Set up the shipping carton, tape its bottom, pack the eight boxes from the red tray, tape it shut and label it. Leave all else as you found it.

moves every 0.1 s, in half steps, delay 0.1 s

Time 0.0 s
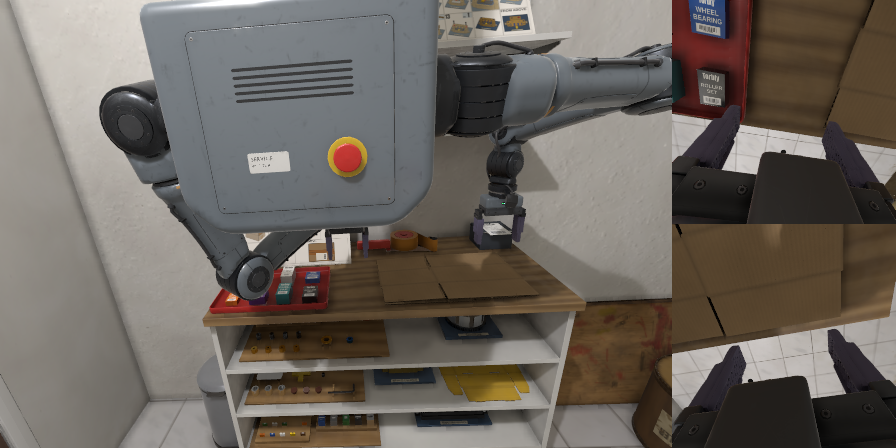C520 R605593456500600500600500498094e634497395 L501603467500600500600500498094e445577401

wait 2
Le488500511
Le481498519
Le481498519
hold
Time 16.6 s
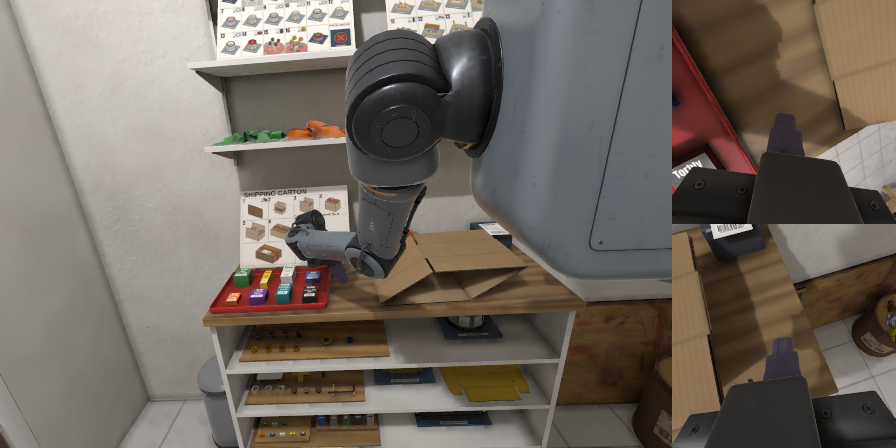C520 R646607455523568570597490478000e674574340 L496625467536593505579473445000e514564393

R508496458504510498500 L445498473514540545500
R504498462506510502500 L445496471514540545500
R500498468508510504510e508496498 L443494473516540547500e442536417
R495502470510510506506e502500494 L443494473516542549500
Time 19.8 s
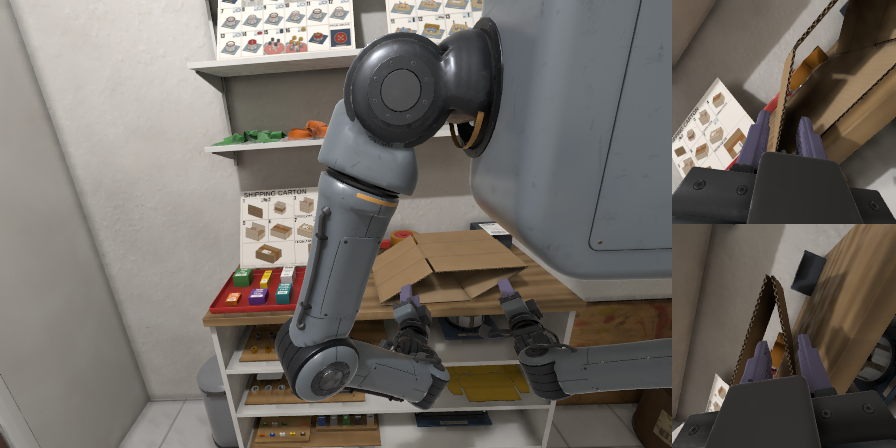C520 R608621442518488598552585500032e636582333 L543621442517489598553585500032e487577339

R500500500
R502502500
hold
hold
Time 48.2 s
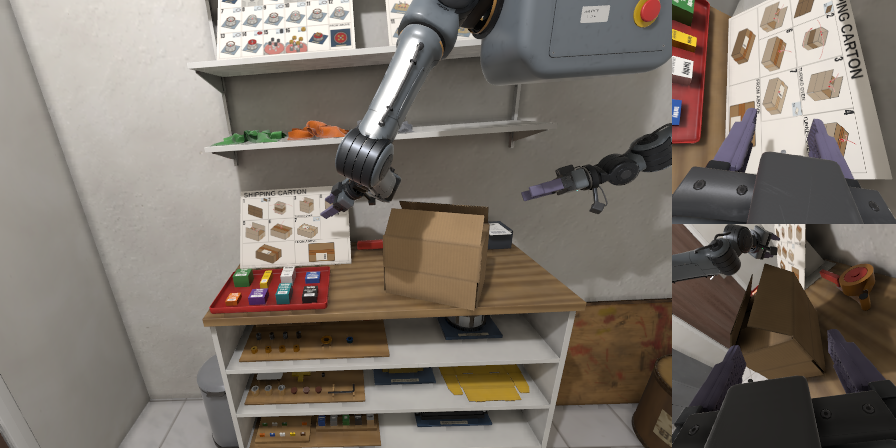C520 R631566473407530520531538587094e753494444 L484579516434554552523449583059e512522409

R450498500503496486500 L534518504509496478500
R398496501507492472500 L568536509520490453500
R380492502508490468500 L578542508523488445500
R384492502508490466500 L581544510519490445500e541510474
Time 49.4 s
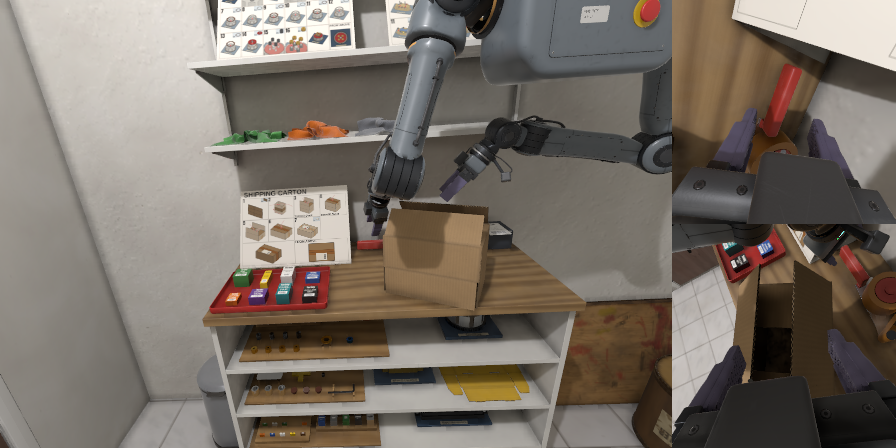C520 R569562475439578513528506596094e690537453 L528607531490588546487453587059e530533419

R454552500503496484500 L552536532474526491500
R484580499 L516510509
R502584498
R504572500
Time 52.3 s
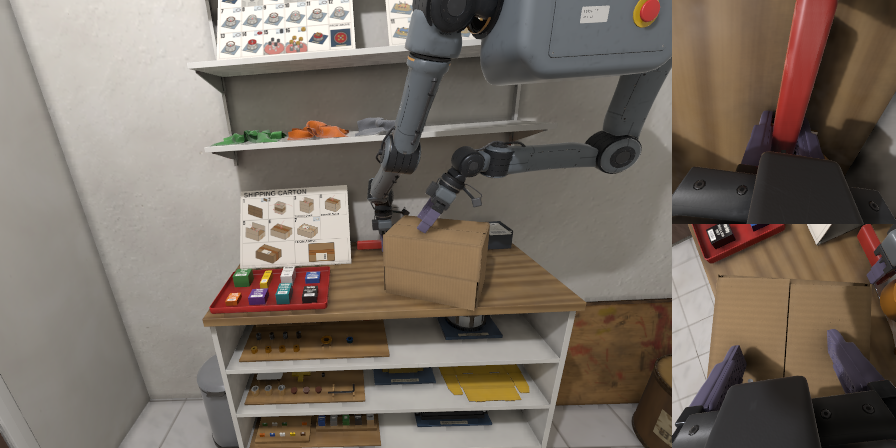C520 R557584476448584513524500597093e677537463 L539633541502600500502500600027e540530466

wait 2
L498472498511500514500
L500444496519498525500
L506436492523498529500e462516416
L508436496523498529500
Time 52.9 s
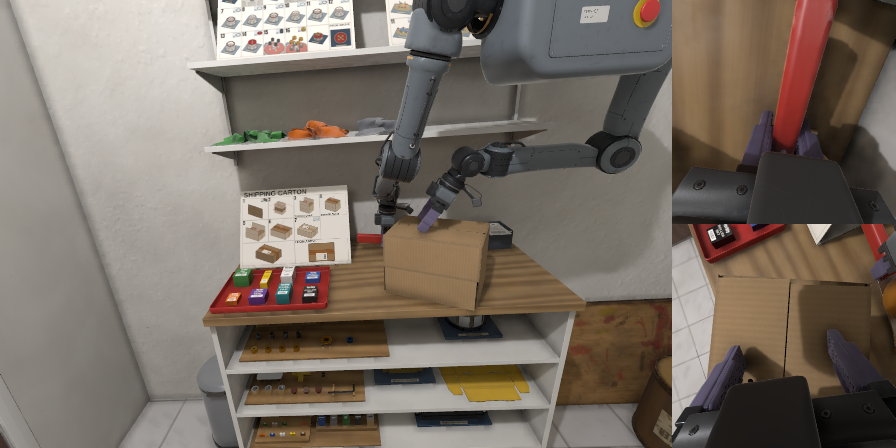C520 R557584475447584513524500597093e676537463 L539626540489599509502491600027e538533456

L510436490521496527500
L513440483521496525500
L499444482525498521500
L479446485529502513500
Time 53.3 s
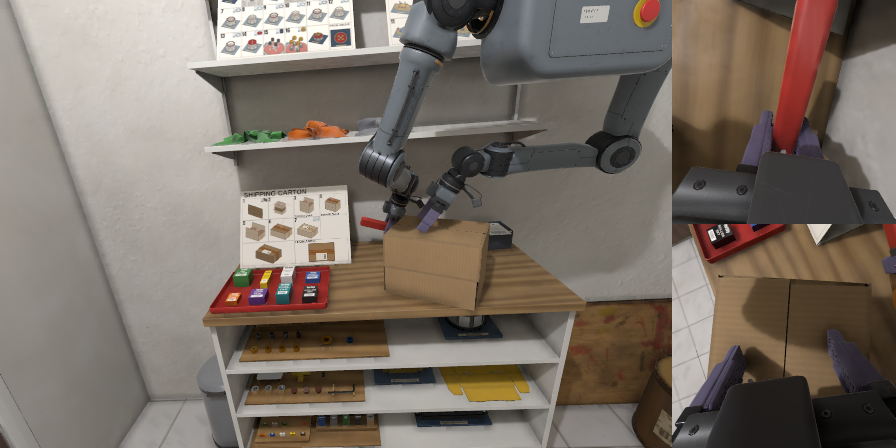C520 R557584476447584513524500597093e676537463 L540611537466590528503472596027e521530445

L441444487536512496500e403452441
L409440490543524484500e391436405
L391434491547530478500e393416399
L394432493549530476500e402400417
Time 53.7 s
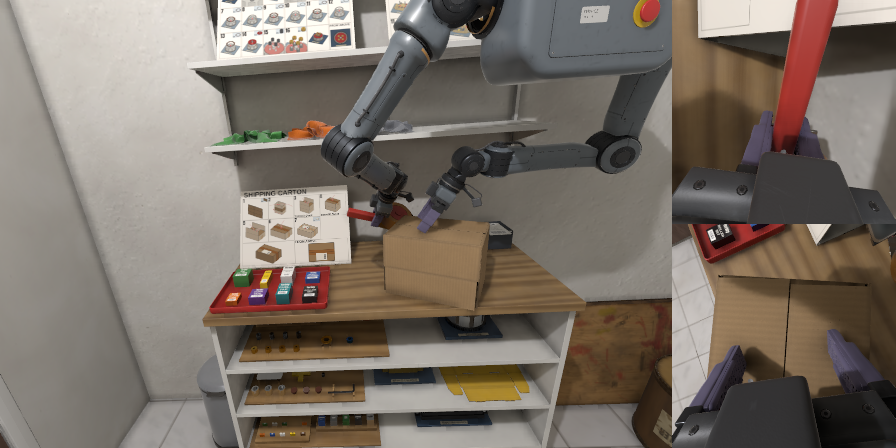C520 R557584476447584513524500597093e677537463 L523598535480579558512443582027e498516429

L394430495549530476500e413394440
L394428493549530478500e432400457
L393426491549530478500e451418472
L395428487547530476500
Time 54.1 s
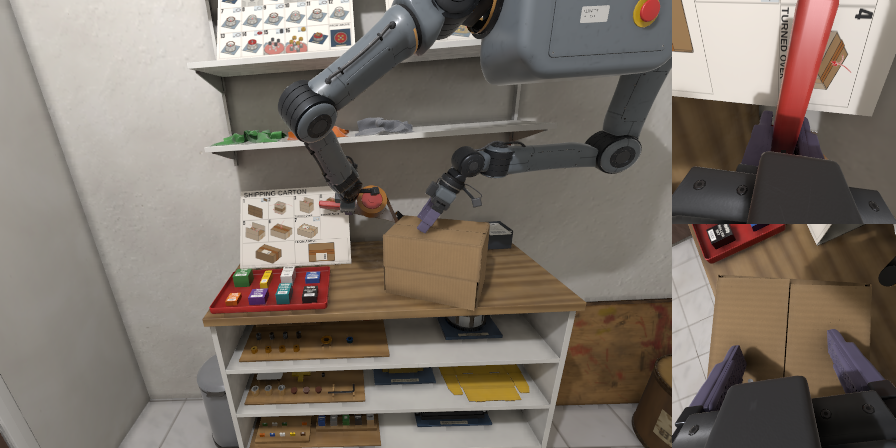C520 R557584476448584513524500597093e677537463 L503584533505557582515419556027e485499420

L401430483545528478500
L413434476543528480500
L444448459537526482500
L481464439527526485500
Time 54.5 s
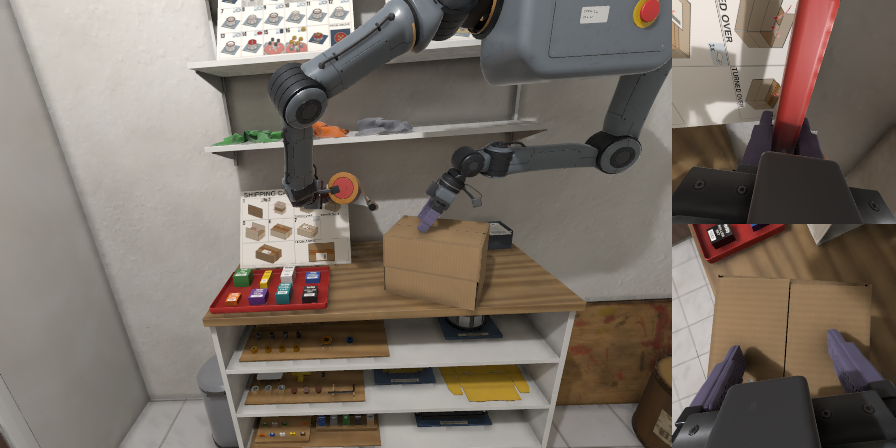C520 R557584476448584513524500597093e677537463 L483570528533526591510403524027e481491417

L524486415515526487500
L553496401510524492500
L571504392506524494500
L575504390504526494500
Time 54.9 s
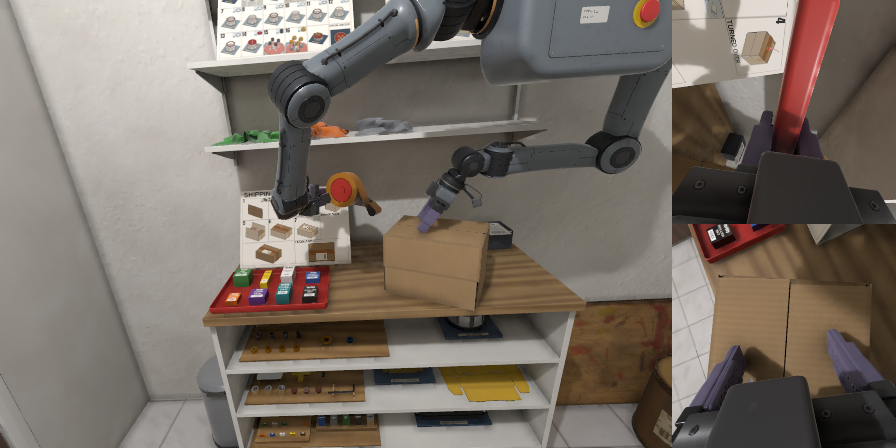C520 R557584476447584513524500597093e676537463 L489566509551513585506401511027e483491411

L577504388504526494500e499478474
L577506386504524496500
L579506386504526494500
L577506386504526494500
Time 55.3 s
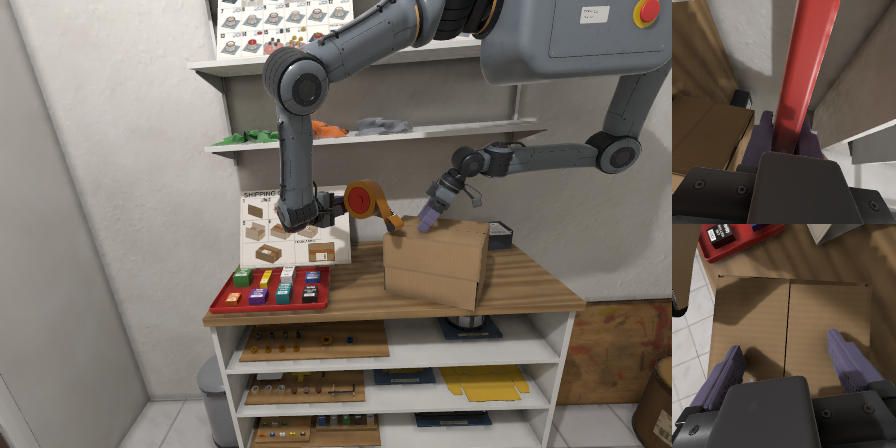C520 R557584476447584513524500597093e676537463 L505567483567509574505400507027e482486405

L577506388504526494500
L577506386502526494500
L577504390502524496500
L577502394504522500500
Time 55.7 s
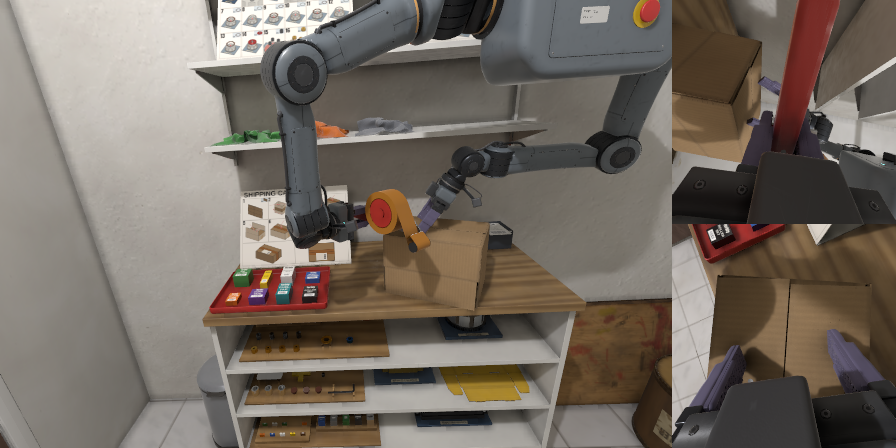C520 R557584476447584513524500597093e676537463 L522568459581504559503400503027e482482402

L584496408510518508500
L591488428517512515500
L598476451525504527500
L605468469534498536500
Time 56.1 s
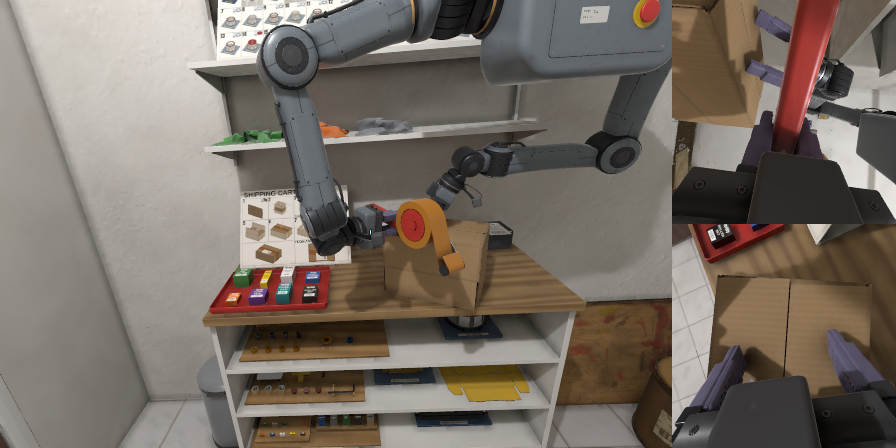C520 R557584476448584513524500597093e676537463 L540567440586506551513401490027e480478404

L609462479538494542500
L609458485538492544500
L609458487538492546500
L610458489540492546500e515520475
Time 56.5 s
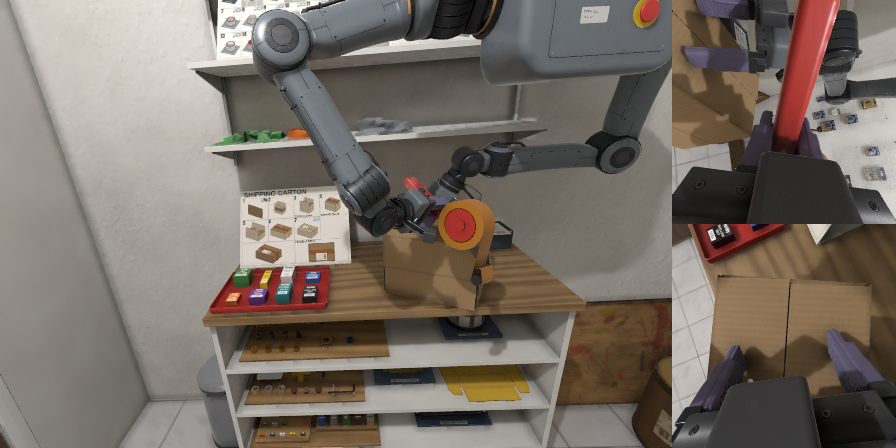C520 R557584476448584513524500597093e676537463 L563558436579517559545419463027e477472407

L610456489540492544500
L610454489540492544500
L607454487540492544500e549550438
L607452487540492544500e561558437
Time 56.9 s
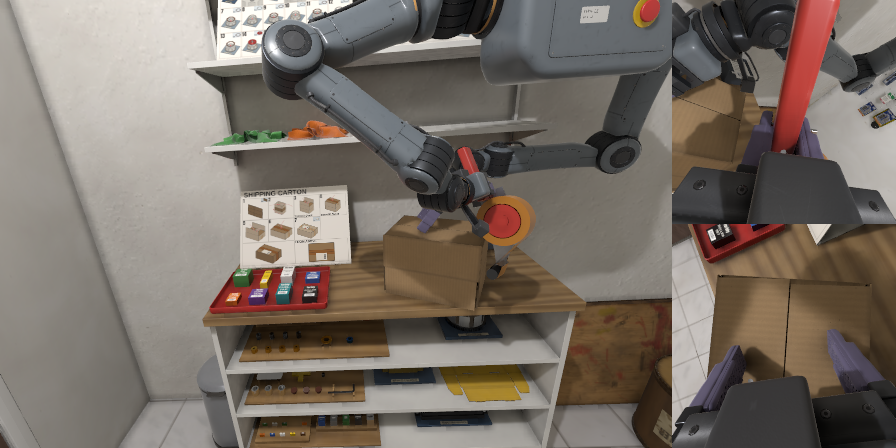C520 R557584476448584513524500597093e676537463 L587549434567522571572456446027e483479398

L608452489542492544500
L608452489542494544500
L608452489542494544500
L606452489542492544500
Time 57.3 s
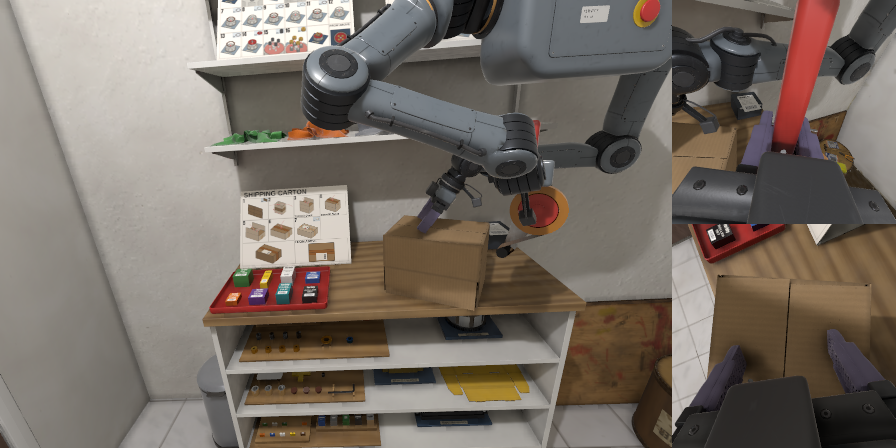C520 R557584476448584513524500597093e676537463 L610538431555518582583503444027e499491382

L604460489540492544500
L598472491538494544500
L580506498534496540500
L560546507528498537500
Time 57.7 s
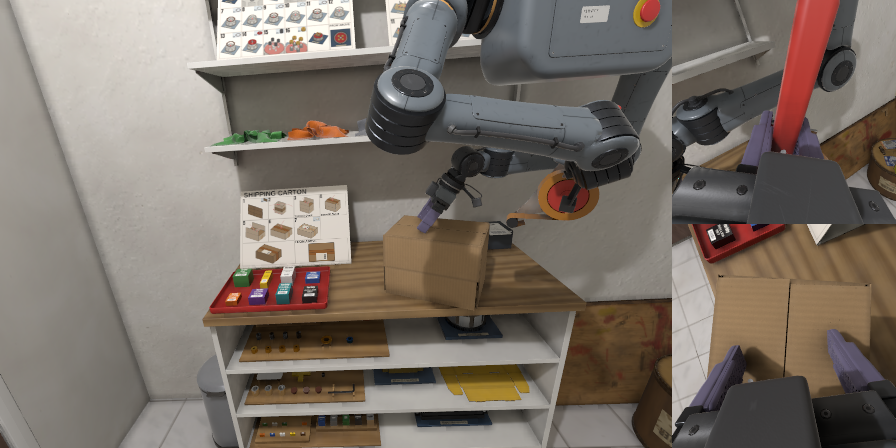C520 R557584476448584513524500597093e676537463 L632532429545508589578546457027e523501370

L541586514522500533500
L529612517515500529500
L523622521513500529500
L523624521514500531500
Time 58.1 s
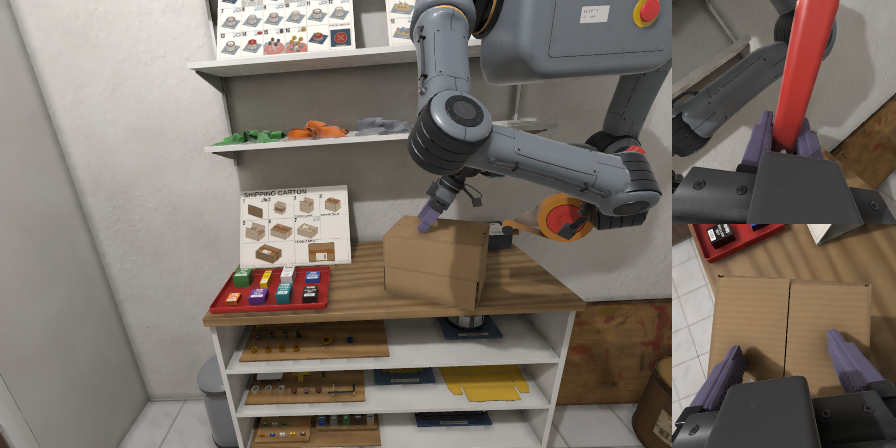C520 R557584476448584513524500597093e676537463 L641552432543504590564569467027e540510372

L521624521516500531500
L521616519513500527500
L515570511507500518500
L504522502
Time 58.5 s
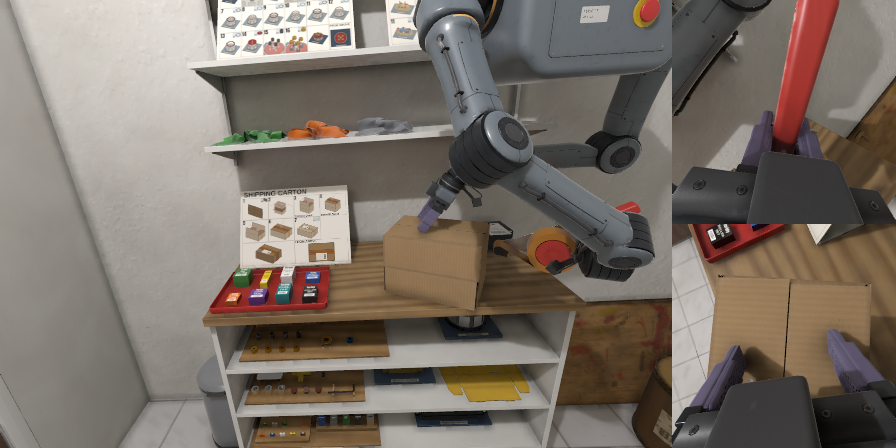C520 R557584476448584513524500597093e676537463 L646578437542502591548584476027e561519379

hold
hold
hold
hold
L502498498
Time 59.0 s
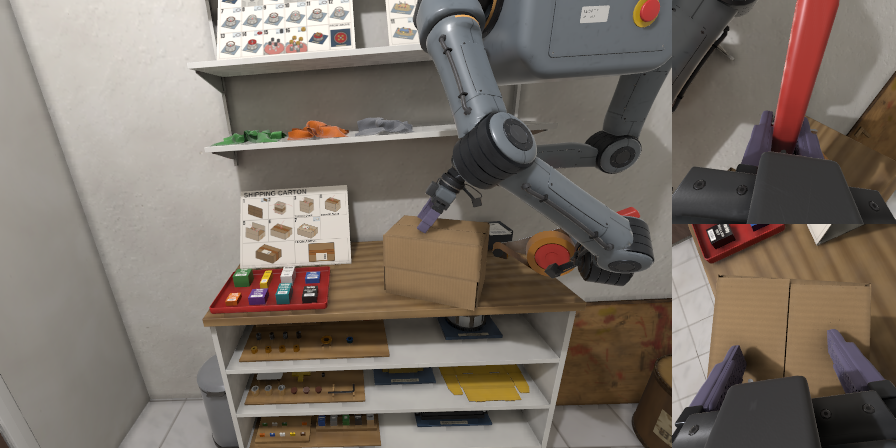C520 R557584476448584513524500597093e677537463 L645578436542503591547584475027e561519379

hold
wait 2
L490504506502502502500
L479508515
L473508519502502502500
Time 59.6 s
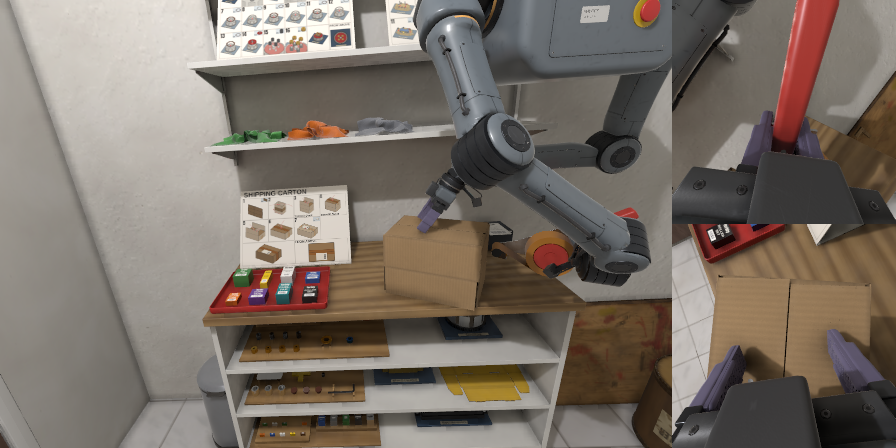C520 R557584476448584513524500597093e676537463 L644579437542503591547585475027e560519379

L479506515502502500500
L486504511502502500500
L490502506504500506500
L498498502511498519500
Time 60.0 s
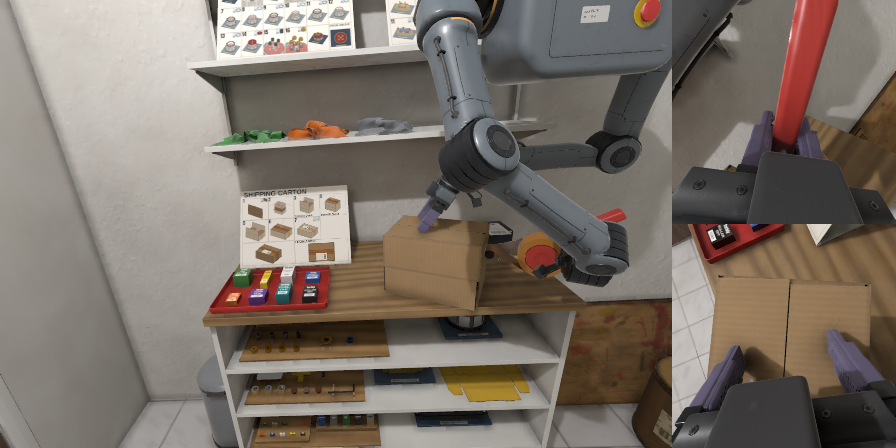C520 R557584476447584513524500597093e676537463 L641580440544502590549583474027e555520381

L506492498516498531500
L508476498513498527500
L506456500
L496438502498500494500
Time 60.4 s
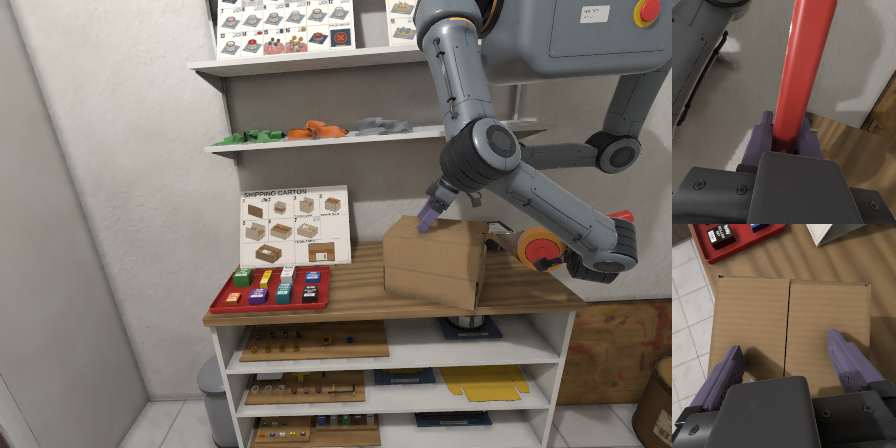C520 R557584476447584513524500597093e676537463 L643577439544502590537591480027e556520381

L486428507491500478500
L478426509487500471500
L471430513485500471500
L463442518485500471500
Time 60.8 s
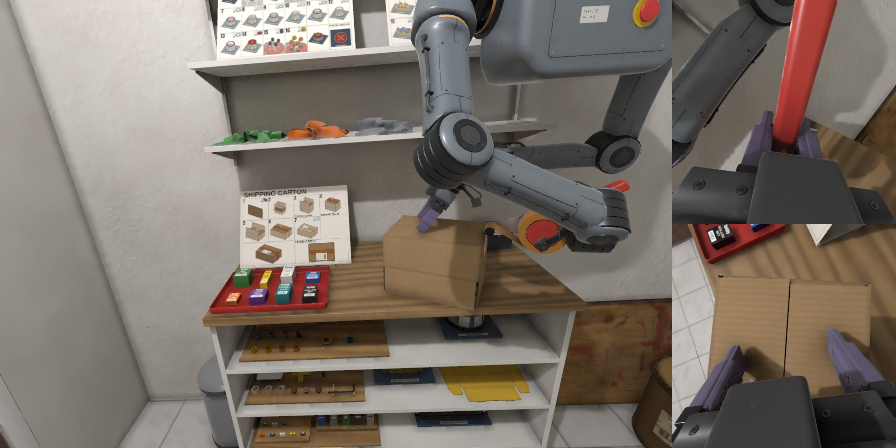C520 R557584476447584513524500597093e676537463 L639562441544503590551581472027e544518379

L457458522487498471500
L459472522489498473500
L461482520491500476500
L465490518495500486500
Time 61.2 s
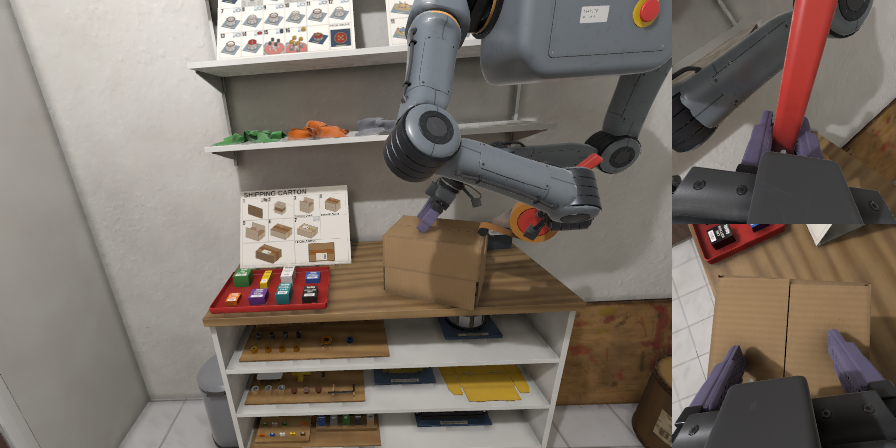C520 R557584476447584513524500597093e676537463 L629553446545503589568564464027e530513379

L469500516
L480502509498500498500
hold
hold
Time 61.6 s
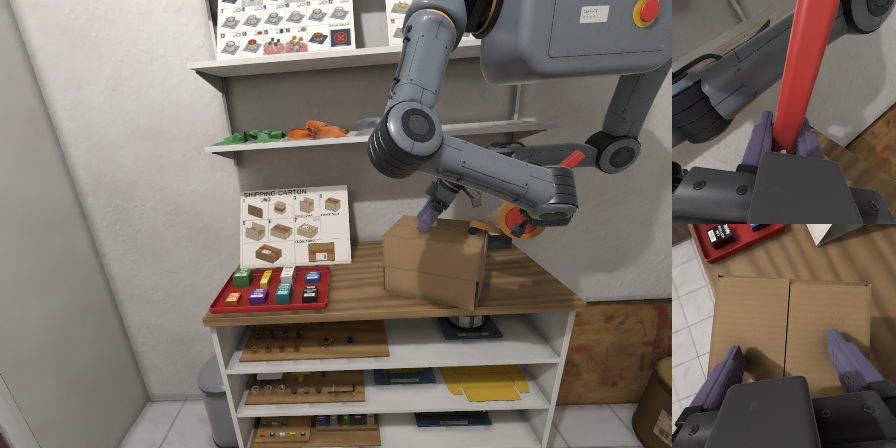C520 R557584476447584513524500597093e676537463 L624553448545503589568563464027e526512380

hold
R513488515500502502500 L482478509489500482500
R518464535502502510500 L461456520482500467500
R521464559507504524500 L447452529478500457500
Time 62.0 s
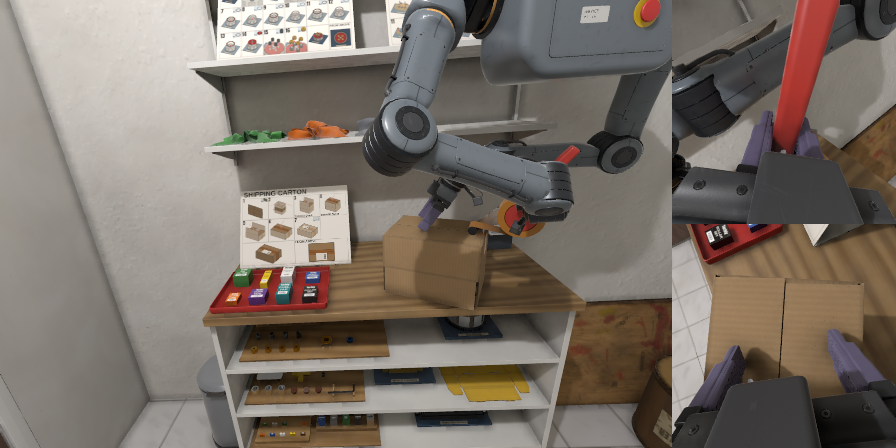C520 R559582478446583514525500597094e677537463 L622549450545504589573555461027e523511380

R534486574510506532500 L441456531478498455500
R542496582510508534500 L438464533478498453500
R540500578508508534500 L434472533476500453500
R529522563507506530500 L428480536476500451500
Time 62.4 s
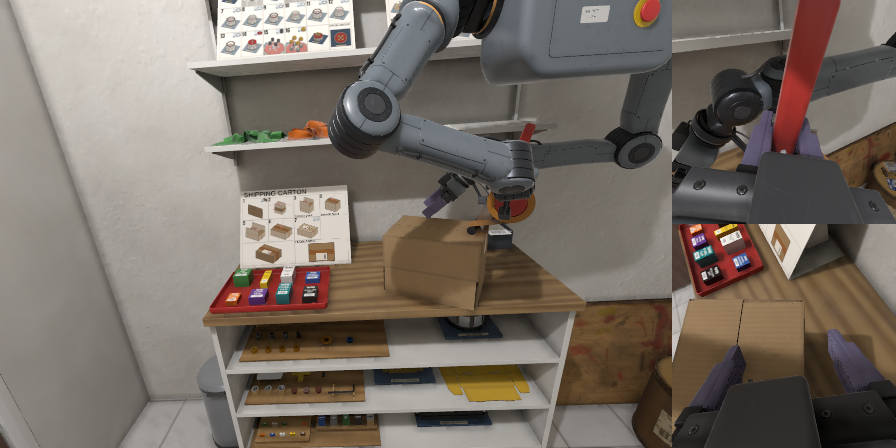C520 R566578494430568522529500596094e691535466 L608540457546504589586521454027e510504382

R522542543507504520500 L426488538476498451500
R513532521502502510500 L424500538474498451500
R504512506 L422512538474500449500
R502512500 L420524538474500449500
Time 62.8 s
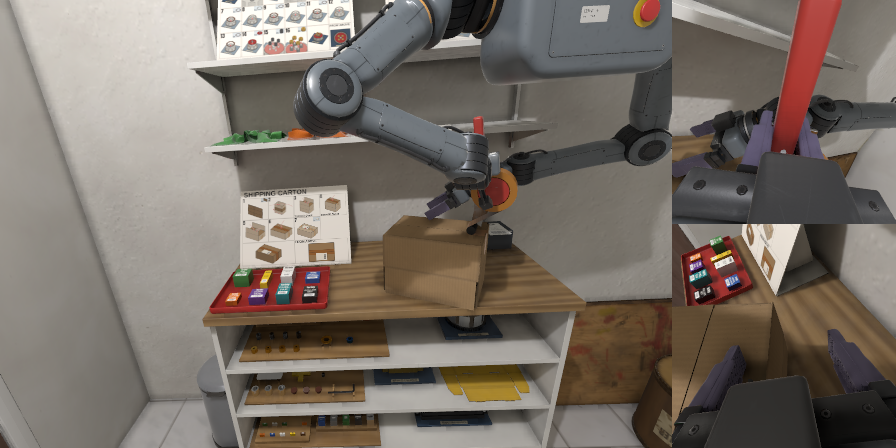C520 R569583502422557526532501595094e698533466 L592536466548503588586480454027e496495389

R504514496 L422534536472498449500
L426546536472498451500
R506516496 L428552534474498455500
L430558533476500457500
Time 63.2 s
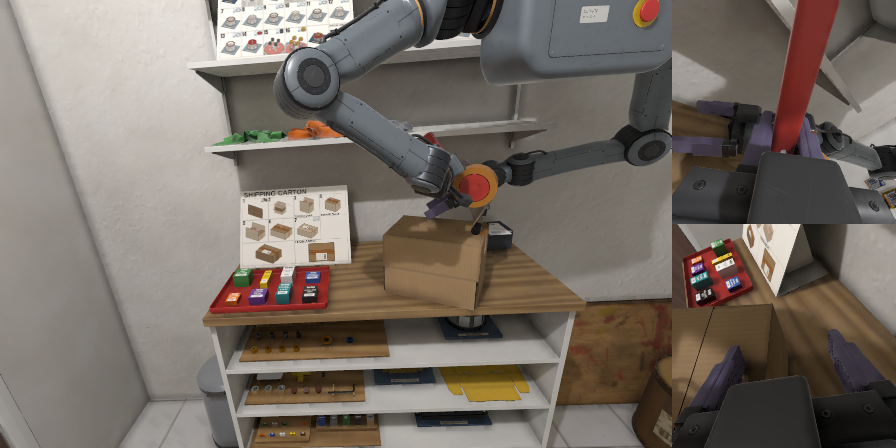C520 R569584502421556525532502595094e698534466 L575542475549502587568437463027e488488396

R506518496 L433560531478500461500
R506518498 L443546529487498477500
R506518498504500494500 L449526526496498494500
L445514527500498504500
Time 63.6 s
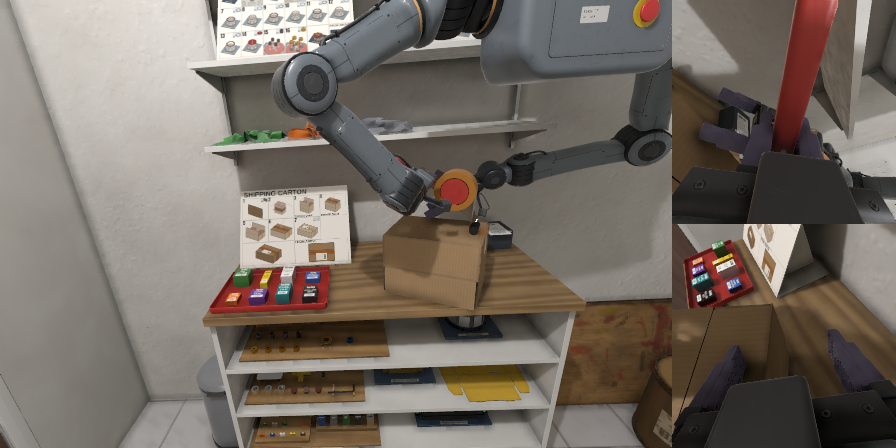C520 R569584502421556525532502595094e698534466 L562552481550501587546415474027e486489399

L439510529502498506500
L437510531
L437508531502498506500
L437508531
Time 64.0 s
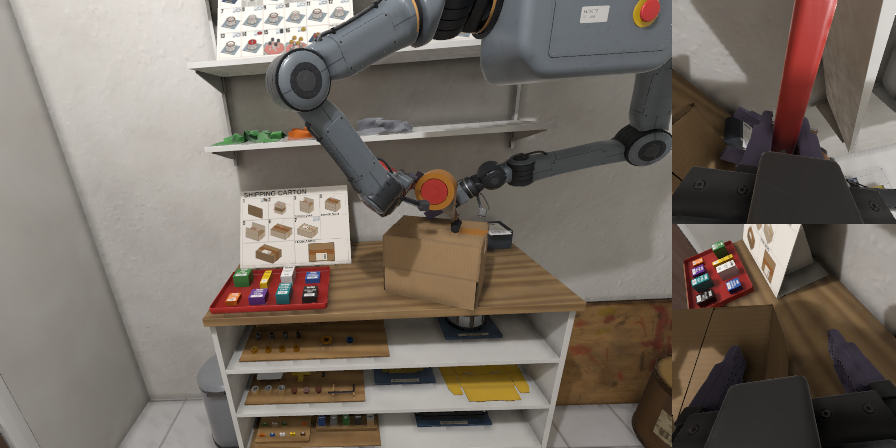C520 R569584502421555525532502595094e698534466 L550553488550502587544414476027e484486402

L437508531502500506500
L437508531
L439506529502498506500
L439508529502498506500
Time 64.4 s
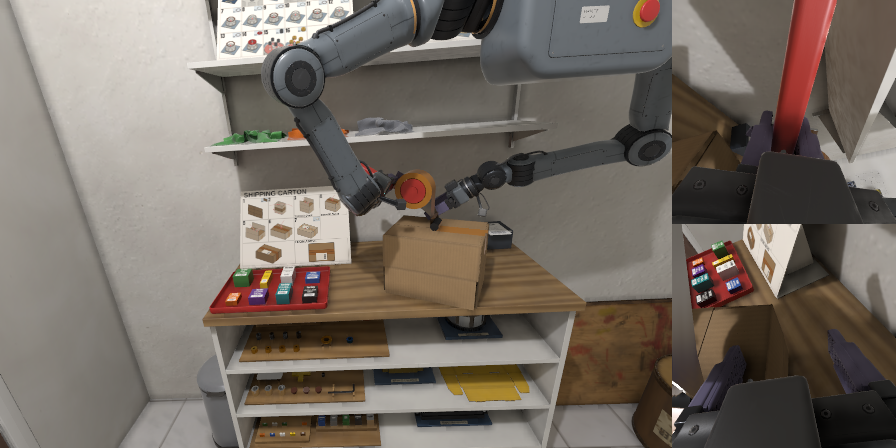C520 R569584502421555525532502595094e698534466 L537554495550502586543413477027e481484406

L439508531e495500514
L437508531502498506500e495500516
L437508529502498504500
L439506529
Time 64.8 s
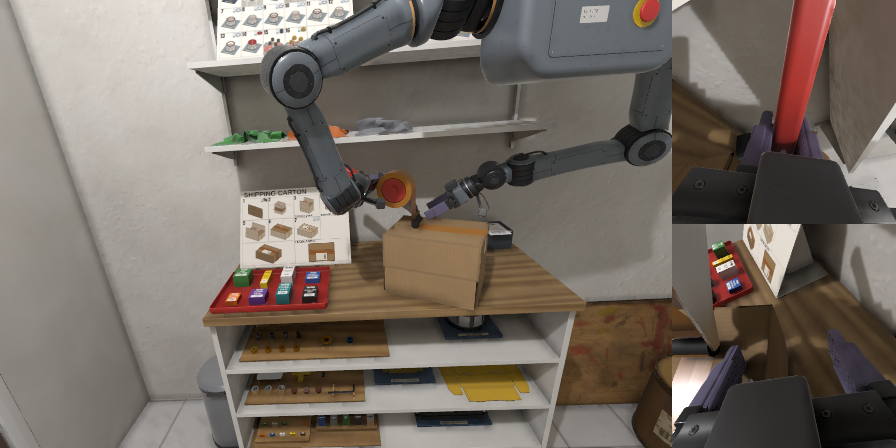C520 R569584502421555525532502595094e698534466 L524555502550501587541411478027e480483409

L439508529500500504500
L443512529500500502500
L449514524498498498500
L459522520496498492500
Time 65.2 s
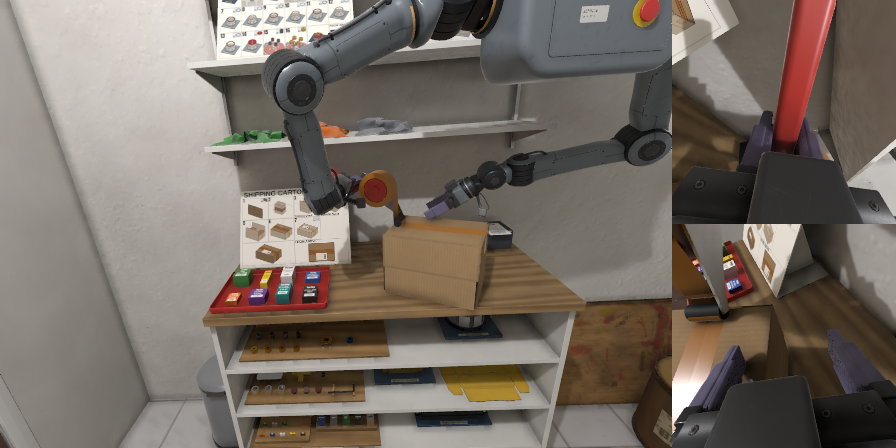C520 R569584502421555525532502595094e698533466 L511557508550501586537409480027e481485410

L467528518493498488500
L475532513493500488500
L477534511496500490500
L482538509496500490500
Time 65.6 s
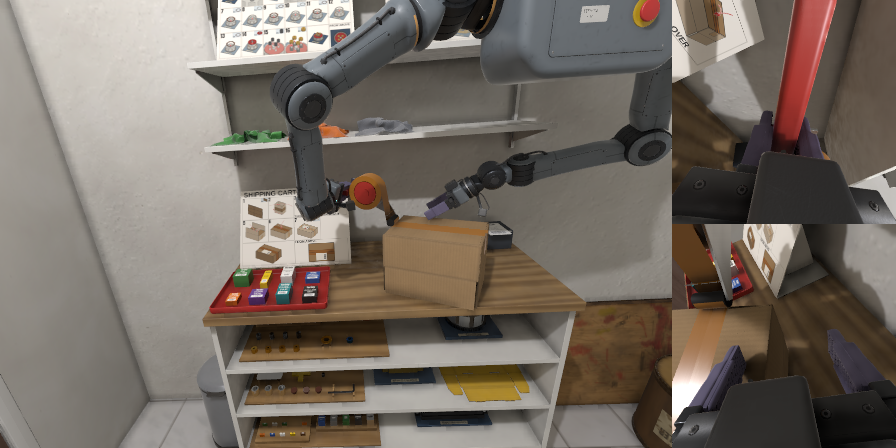C520 R569584502421555525532502595094e698533466 L504563512550501586527405485027e484492411

L490540506493500488500
L500542500494498490500
L508538496496498490500
L512536493
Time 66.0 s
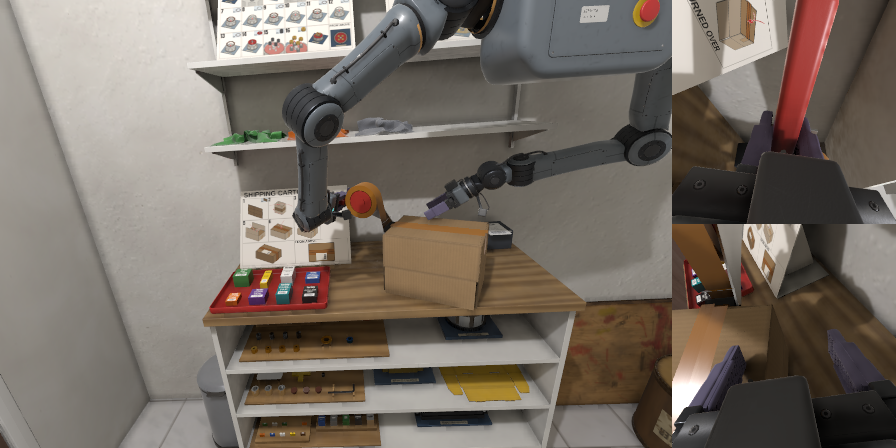C520 R569584502421555525532502595094e698534466 L501571513550501587522403489027e488501413

L512536495
L512536495
L510526496500500498500
L519488489507500516500
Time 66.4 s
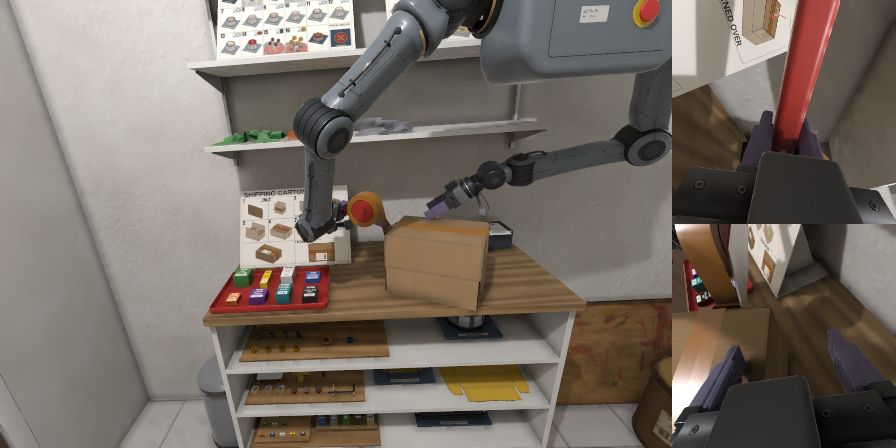C520 R569584503421555525532502595094e698533466 L502579513550501587521403489027e493507415

L533448482516500533500
L541430478520502539500e451426482
L547430476522502541500e454428492
L553436473524502543500
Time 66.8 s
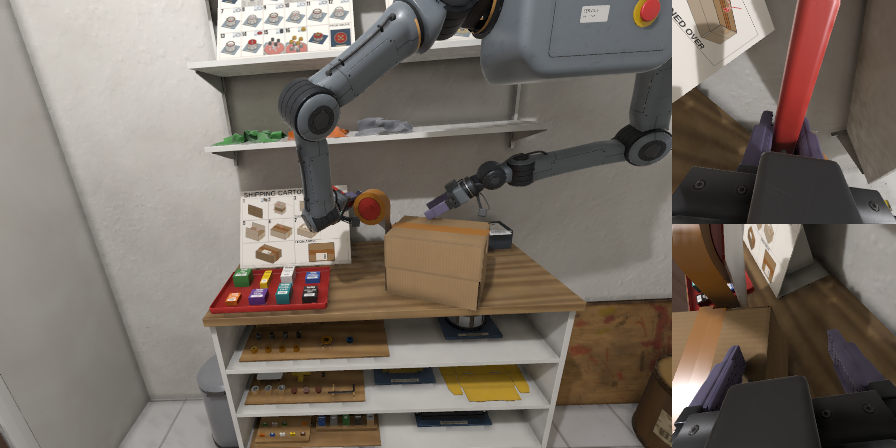C520 R569584502421555525532502595094e698534466 L509569509549503587546414477027e487498412

L557442469524502543500
L561450469524502543500
L555458471522502539500
L512474493509502516500
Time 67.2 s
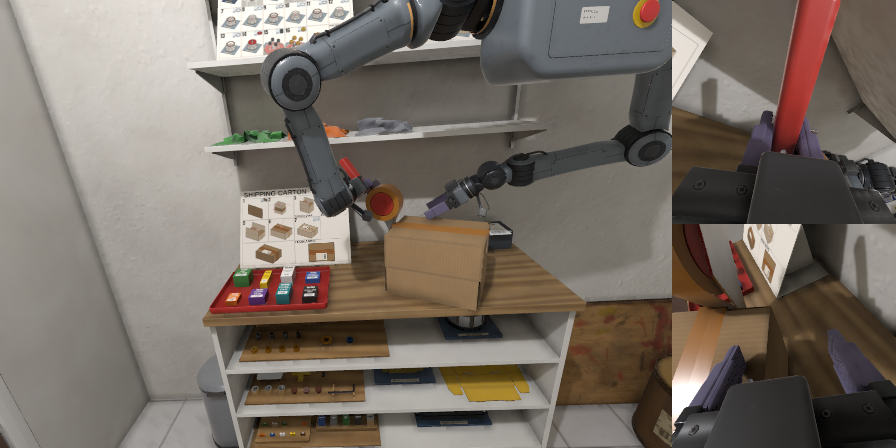C520 R569584502421555525532502595094e698534466 L521557503548503587572441463027e479484412

L461488520496500490500
L436494535491500478500
L440496533491500478500
L465498518493500486500
